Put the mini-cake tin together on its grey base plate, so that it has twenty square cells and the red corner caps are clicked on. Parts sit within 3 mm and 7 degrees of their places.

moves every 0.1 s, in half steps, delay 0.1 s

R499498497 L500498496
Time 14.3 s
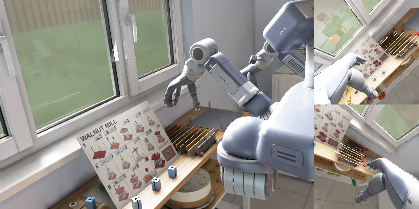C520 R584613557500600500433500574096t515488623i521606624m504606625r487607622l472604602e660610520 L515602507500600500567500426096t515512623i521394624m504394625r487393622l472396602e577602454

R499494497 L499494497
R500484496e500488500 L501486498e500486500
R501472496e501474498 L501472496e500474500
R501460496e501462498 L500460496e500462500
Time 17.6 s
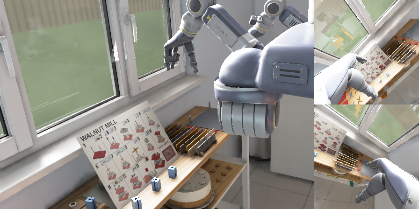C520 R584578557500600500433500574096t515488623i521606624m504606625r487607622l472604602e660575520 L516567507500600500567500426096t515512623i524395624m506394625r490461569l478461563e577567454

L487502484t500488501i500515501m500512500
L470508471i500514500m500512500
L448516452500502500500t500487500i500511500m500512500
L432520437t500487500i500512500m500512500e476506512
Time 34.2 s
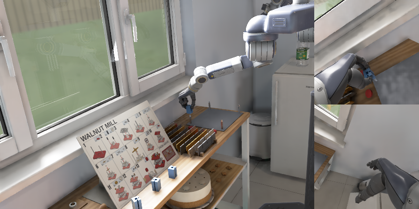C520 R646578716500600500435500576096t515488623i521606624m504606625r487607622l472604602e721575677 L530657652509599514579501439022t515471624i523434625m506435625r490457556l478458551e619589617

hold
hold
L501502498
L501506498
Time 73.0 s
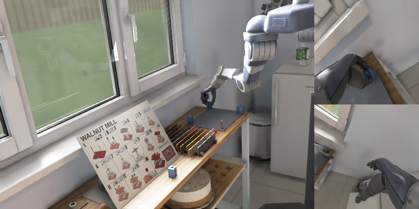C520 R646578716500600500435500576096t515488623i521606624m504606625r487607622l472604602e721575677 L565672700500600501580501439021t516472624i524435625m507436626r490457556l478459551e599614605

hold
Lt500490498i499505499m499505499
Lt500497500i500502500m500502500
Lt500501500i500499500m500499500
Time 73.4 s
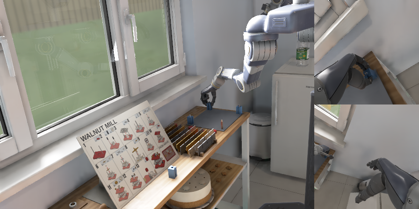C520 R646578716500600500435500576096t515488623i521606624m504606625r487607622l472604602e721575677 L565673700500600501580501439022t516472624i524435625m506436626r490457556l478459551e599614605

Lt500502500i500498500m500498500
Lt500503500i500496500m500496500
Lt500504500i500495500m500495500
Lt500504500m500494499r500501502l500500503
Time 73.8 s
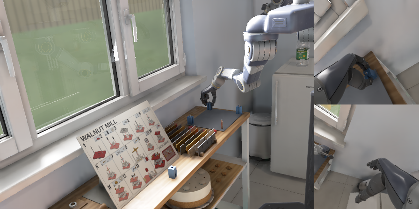C520 R646578716500600500435500576096t515488623i521606624m504606625r487607622l472604602e721575677 L565673700500600501580501439027t516475625i524432625m506433626r490457556l478459551e599614605

Lt499503500i500497500r500502506l500501503
Lr500501504l501502506
hold
Lr500502504l500500503
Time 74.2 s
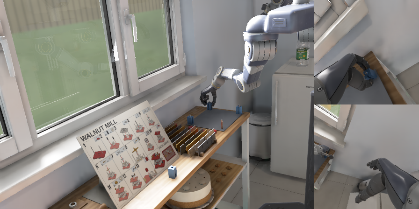C520 R646578716500600500435500576096t515488623i521606624m504606625r487607622l472604602e721575677 L565673700500600501580501439035t515478625i524429625m506428625r490459561l479460556e599614605

Ll500500502
Ll500500502
Lr500500502
hold
Lr500499501
L500490496
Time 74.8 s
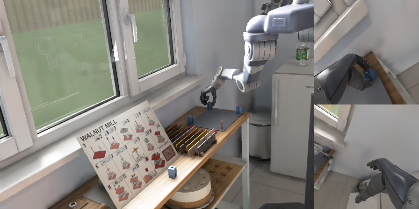C520 R646578716500600500435500576096t515488623i521606624m504606625r487607622l472604602e721575677 L565673700500600501580501439036t515478625i524428625m506428625r490461565l479460559e599614605

L500478496
L501460498
L500448496t500501500i499499500
L496452488500502500500
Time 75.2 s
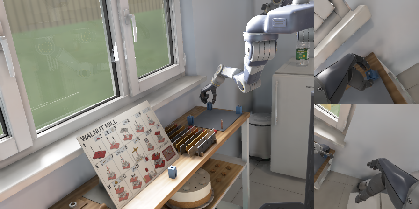C520 R646578716500600500435500576096t515488623i521606624m504606625r487607622l472604602e721575677 L565668700500600501580501439036t515478625i524428625m506428625r490460566l479460559e600615605

L493468474500506500500e512516485
L482482448500512500500e512536464
L472494424498518499500
L467498410500520500500
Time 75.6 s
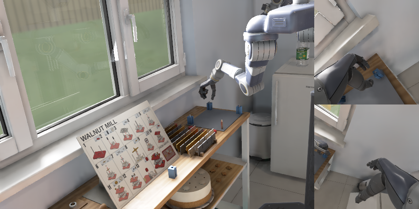C520 R646578716500600500435500576096t515488623i521606624m504606625r487607622l472604602e721575677 L563661694500600501577501436037t515479625i523428625m506428625r490460566l479460559e603619600

L463500402500522500500
L462500399498524499500
L461498401500522500500
L463498402500522500500
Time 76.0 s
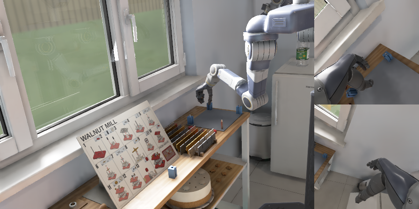C520 R646578716500600500435500576096t515488623i521606624m504606625r487607622l472604602e721575677 L555660674500600501564501424037t515479625i523428625m506428625r490460566l479460559e601631584

L463500402498524499500
L463500402498524499500
L462500399500522500500
L464500400500522500500
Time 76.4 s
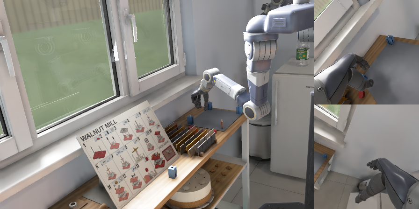C520 R646578716500600500435500576096t515488623i521606624m504606625r487607622l472604602e721575677 L547660652500600500550501413037t515479625i523428625m506428625r490460566l479460559e598637568

L463500402498522499500
L463500402499524497500
L462500399501524498500
L462500399500522500500
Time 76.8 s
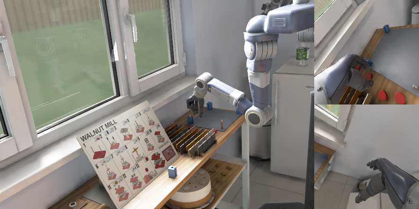C520 R646578716500600500435500576096t515488623i521606624m504606625r487607622l472604602e721575677 L539660630500600501534500406037t515479625i523428625m506428625r490460566l479460559e598639557

L463500402500522500500
L463500402498524499500
L463500402498524499500
L463500402500522500500e471496542
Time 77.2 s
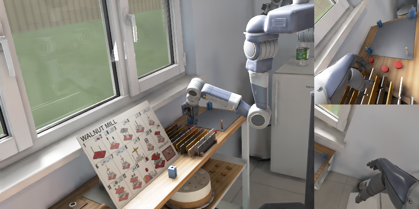C520 R646578716500600500435500576096t515488623i521606624m504606625r487607622l472604602e721575677 L531660608500600501517501401037t515479625i523428625m506428625r490460566l479460559e597639556

L461500401500522500500
L463500402498524499500
L464500404497522501500
L473500425497518501500
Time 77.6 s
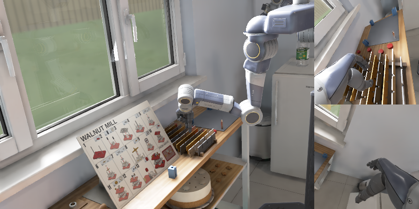C520 R646578716500600500435500576096t515488623i521606624m504606625r487607622l472604602e721575677 L523660587500600501500501400037t515479625i523428625m506428625r490460566l479460559e588638565

L480498447498512499500e462496476
L482498459498510499500e473504442
L486502460498510499500e479504432
L486502460498508499500e482502435
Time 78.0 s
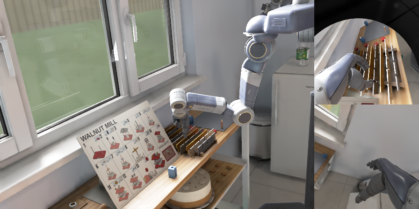C520 R646578716500600500435500576096t515488623i521606624m504606625r487607622l472604602e721575677 L517660574500600501488501401037t515479625i523428625m506428625r490460566l479460559e579637560

L483500455500508500500e479498434
L482500448500512500500e478494431
L483500446500512500500e477488433
L478500440500514500500e475484432
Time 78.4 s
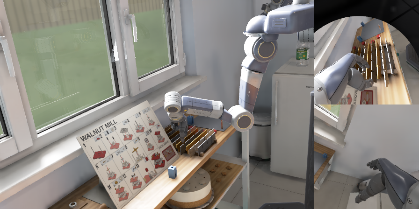C520 R646578716500600500435500576096t515488623i521606624m504606625r487607622l472604602e721575677 L514660564500600500481500402037t515479625i523428625m506428625r490460566l479460559e574636545

L472500423499518502500e467474420
L467500408500520500500e462462410
L464500400500522500500e458452415
L464498400500522500500e456446425
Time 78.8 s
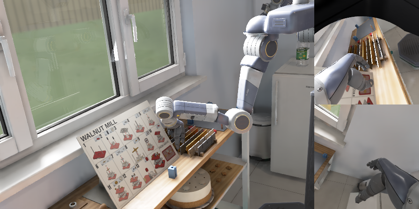C520 R646578716500600500435500576096t515488623i521606624m504606625r487607622l472604602e721575677 L508660548500600500468500405037t515479625i523428625m506428625r490460566l479460559e567631528

L467498403500522500500e456442438
L470502413499520502500e458446453
L478510436499514502500
L487518461500510500500
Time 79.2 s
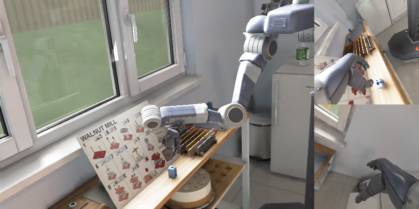C520 R646578716500600500435500576096t515488623i521606624m504606625r487607622l472604602e721575677 L500661527500600500453500412037t515479625i523428625m506428625r490460566l479460559e557618514

L494524483
L500522496
L502512501
hold
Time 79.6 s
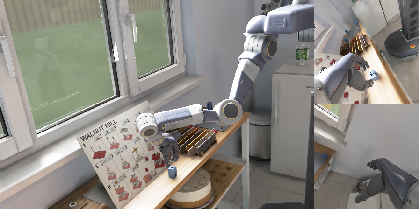C520 R646578716500600500435500576096t515488623i521606624m504606625r487607622l472604602e721575677 L498666521500600501449501414037t515479625i523428625m506428625r490460566l479460559e554615513

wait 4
L502500501
hold
hold
L502502501
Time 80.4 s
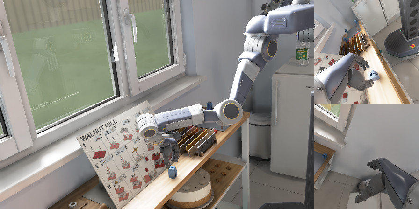C520 R646578716500600500435500576096t515488623i521606624m504606625r487607622l472604602e721575677 L498666522500600500449500414037t515479625i523428625m506428625r490460566l479460559e554615513

L503504499
L503508499
L503512499
L503516499
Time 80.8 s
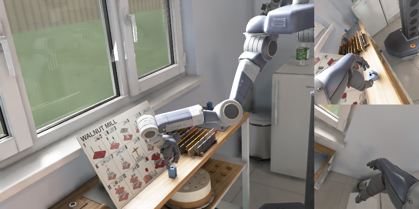C520 R646578716500600500435500576096t515488623i521606624m504606625r487607622l472604602e721575677 L498668522500600500449501414037t515479625i523428625m506428625r490460566l479460559e554616513

L503518499
L500518500
L500518500
L501514498499500502500
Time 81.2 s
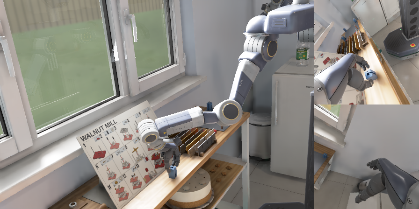C520 R646578716500600500435500576096t515488623i521606624m504606625r487607622l472604602e721575677 L498672522500600500449501414037t515479625i523428625m506428625r490460566l479460559e554616514

L503508499
hold
L501500498
Lt500495500i500504500m500504500
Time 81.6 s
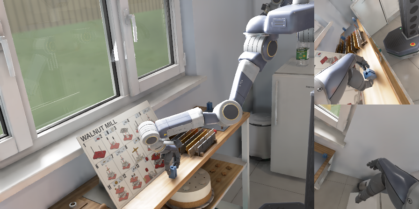C520 R646578716500600500435500576096t515488623i521606624m504606625r487607622l472604602e721575677 L498674522500600500449500414037t515479625i523428625m506428625r490460566l479460559e554616514

Lt500494500i500505500m500505500
Lt500494500m500505500
Lt500495500i500505500m500505500
Lt500495500i500505500m500505500
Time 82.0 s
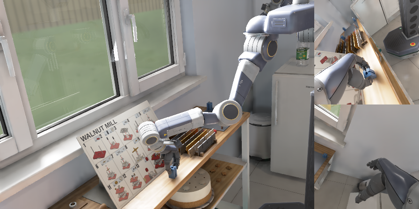C520 R646578716500600500435500576096t515488623i521606624m504606625r487607622l472604602e721575677 L498674522500600500449500414026t515473625i523432625m506432625r490460566l479460559e554616514

Lt500495500i500505500m500505500
Lt500497499i500501499m500501499
Lt500492497i500503498m500503498r500500499l500500499
Lt501487495i499505498m499505497r500500497l500500497
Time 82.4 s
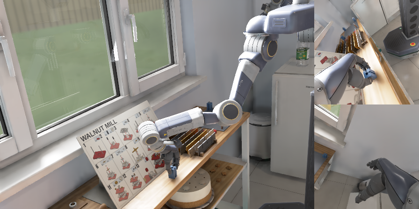C520 R646578716500600500435500576096t515488623i521606624m504606625r487607622l472604602e721575677 L498674522500600500449500414023t515473625i524434625m507434626r490460566l479460559e554616514

Lt501486496l501500497
Lr500500497
Lt501488497m500506498r500500497l501499498
Lt501489497i500507498l500500498
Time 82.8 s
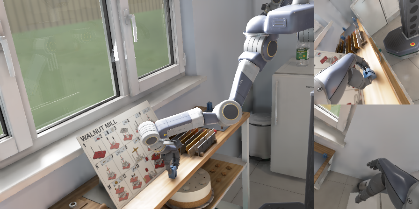C520 R646578716500600500435500576096t515488623i521606624m504606625r487607622l472604602e721575677 L498674522500600500449500414022t515471624i523434625m506434625r490460562l479460556e554616514

Lr500500497l500500498
Lr500500497l500500498
L502498501
L502490501i499506499r500499498l500499498
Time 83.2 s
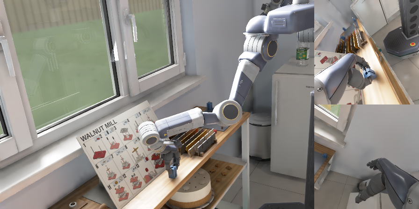C520 R646578716500600500435500576096t515488623i521606624m504606625r487607622l472604602e721575677 L498674522500600500449500414022t515471624i524435625m506434625r491460559l479460553e554616514

L504482501
L512468513500494500500
L522454530500486500500r499499499l500499499
L539446550500478500500
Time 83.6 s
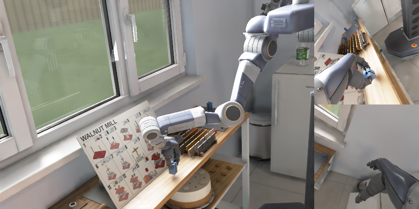C520 R646578716500600500435500576096t515488623i521606624m504606625r487607622l472604602e721575677 L500669524500600500452500412022t515471624i524434625m506434625r491459558l479459552e556618514

L549444567500472500500e558546523
L554450575501468498500r500499499e560546528
L555462578501468498500e559544536
L555478578502468501500
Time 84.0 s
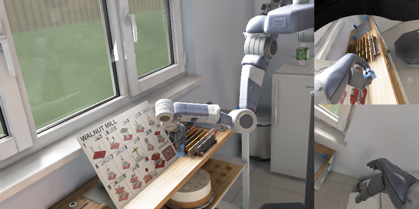C520 R646578716500600500435500576096t515488623i521606624m504606625r487607622l472604602e721575677 L510657539500600499472499404022t515471624i524434625m506434625r490458556l478458551e569628519

L555488578502466501500
L555496578501466498500
L555498579501468498500
L555498578503468499500
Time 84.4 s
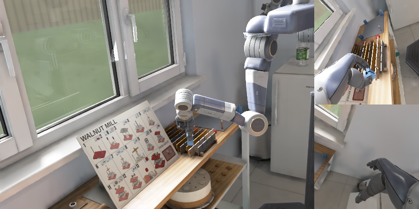C520 R646578716500600500435500576096t515488623i521606624m504606625r487607622l472604602e721575677 L522655557500600499497499400022t515471624i524434625m506434625r490458556l478458551e583637532

L555498578502468501500
L555500578500468500500
L555500578500468500500e592492573
L555500578500468500500e598482562
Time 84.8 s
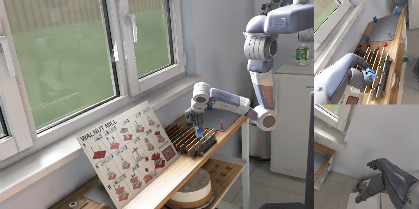C520 R646578716500600500435500576096t515488623i521606624m504606625r487607622l472604602e721575677 L535655575500600500523500403022t515471624i524434625m506434625r490458556l478458551e601640549

L556502576501468498500
L554500575500466500500
L554498577500466500500e605452535
L555498578500468500500e601444527
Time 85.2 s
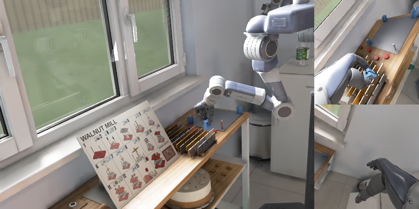C520 R646578716500600500435500576096t515488623i521606624m504606625r487607622l472604602e721575677 L547656593500600500547499412022t515471624i524434625m506434625r490458556l478458551e623634561

L554500575500468500500e595438520
L554506575502466501500e591430514
L554512575502468501500e588412528
L551508572499470502500e576400541
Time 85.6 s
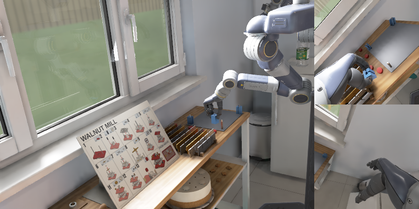C520 R646578716500600500435500576096t515488623i521606624m504606625r487607622l472604602e721575677 L559656610501600500568500427022t515471624i524434625m506434625r490458556l478458551e645620566

L545502565499472502500e555414530
L532498549499480502500e532444517
L519498527500488500500
L509500510500494500500
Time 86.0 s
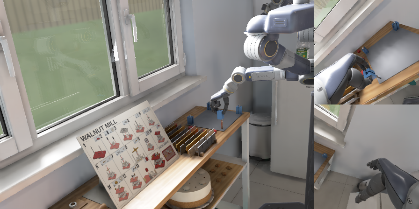C520 R646578716500600500435500576096t515488623i521606624m504606625r487607622l472604602e721575677 L568657623500600500580500440022t515471624i524434625m506434625r490458556l478458551e657602573

hold
hold
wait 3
L500500496
L498500495i499507498r500499499
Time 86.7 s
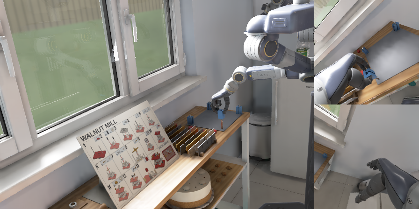C520 R646578716500600500435500576096t515488623i521606624m504606625r487607622l472604602e721575677 L569657624500600500581500441022t515471624i524434625m506434625r490458556l478458551e658600574

hold
hold
hold
Le503490508
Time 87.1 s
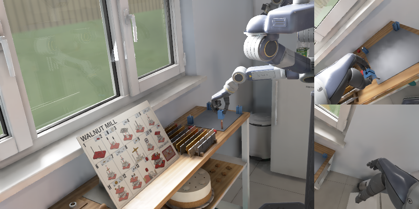C520 R646578716500600500435500576096t515488623i521606624m504606625r487607622l472604602e721575677 L569657624500600500581500441022t515471624i524435625m506434625r490457556l478458551e658600573

Le508476518
Le507466526
L501500496e506468522
L501502496502500501500e506490502
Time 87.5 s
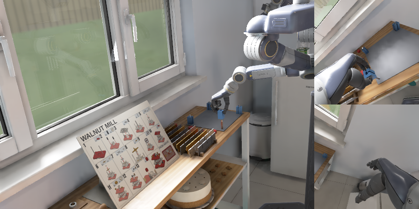C520 R646578716500600500435500576096t515488623i521606624m504606625r487607622l472604602e721575677 L569657624500600500581500441022t515471624i524435625m506435625r490457556l478458551e659596577

L501504496504500501500e503508488
L502504494504500501500e503506488
L504506495e504496495
L503508497502500501500e503496499
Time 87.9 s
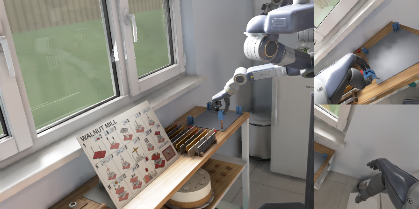C520 R646578716500600500435500576096t515488623i521606624m504606625r487607622l472604602e721575677 L569658624499600502581502441022t515471624i524435625m506435625r490457556l478458551e660595576

L501510498
L499514497
L499518497
L499516497
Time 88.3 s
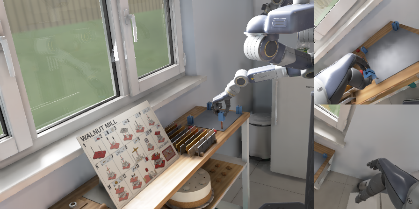C520 R646578716500600500435500576096t515488623i521606624m504606625r487607622l472604602e721575677 L569661624499600502581502441022t515471624i524435625m506435625r490457556l478458551e659596575

L501510498
hold
hold
L499504497
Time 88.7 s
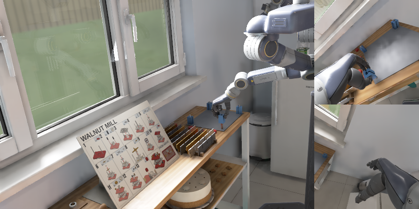C520 R646578716500600500435500576096t515488623i521606624m504606625r487607622l472604602e721575677 L569663624499600502581502441022t515471624i524435625m506435625r490457556l478458551e659597575

L499510497
L500520496
L501528496
L501530498
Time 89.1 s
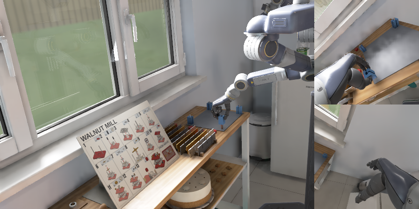C520 R646578716500600500435500576096t515488623i521606624m504606625r487607622l472604602e721575677 L569666624499600502581502441022t515471624i524435625m506435625r490457556l478458551e658599574

L501528498
L499522497
L499514497
hold
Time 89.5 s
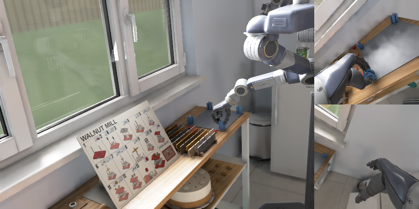C520 R646578716500600500435500576096t515488623i521606624m504606625r487607622l472604602e721575677 L569672624499600502581502441022t515471624i524435625m506435625r490457556l478458551e657602573

hold
Lt501492498i499505498m500504498
Lt500497500i500502500m500501500
Lt500501500i500499500m500499500
Lt500502500i500498500m500498500
Lt500503500i500497500m500497500
Lt500504500i500496500m500496500
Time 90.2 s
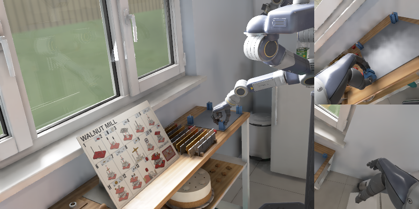C520 R646578716500600500435500576096t515488623i521606624m504606625r487607622l472604602e721575677 L569673624499600502581502441025t515473624i524433625m506433625r490457556l478458551e657602573

Li500496500r500500501l500500501
Lt500503500m500497500r500502504l501502503
Lr500503505l501503504
Lr500502506l501502506
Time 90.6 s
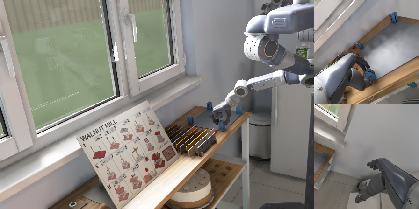C520 R646578716500600500435500576096t515488623i521606624m504606625r487607622l472604602e721575677 L569673624499600502581502441033t515477624i524429625m506429625r490458557l478459552e657602573

Lt500501500
Ll500500503
Lr500500502l500500502
Lr500500502l500500502
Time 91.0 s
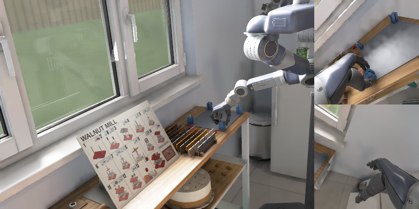C520 R646578716500600500435500576096t515488623i521606624m504606625r487607622l472604602e721575677 L569673624499600502581502441035t515478624i524429625m506428625r490460564l479461558e657602573

Lr500500502
Lr500500502
L501490498
L501476496
L500460496
L497450497t500496500i500503500m500504500
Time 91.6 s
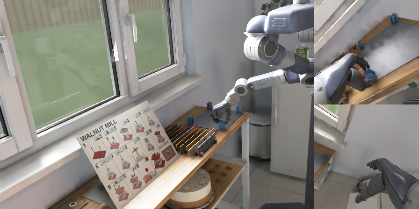C520 R646578716500600500435500576096t515488623i521606624m504606625r487607622l472604602e721575677 L569670624499600502581502441035t515478624i524429625m506428625r490460566l479461560e658601573

L487454495t500489500i500511500m500512500e500496506
L469468490501500503500t500489500i500511500e484532492
L441484481i500508500m500507500e456578481
L416496473503500503500t500496499i500502499m500501499r500500499l500500499e435592490
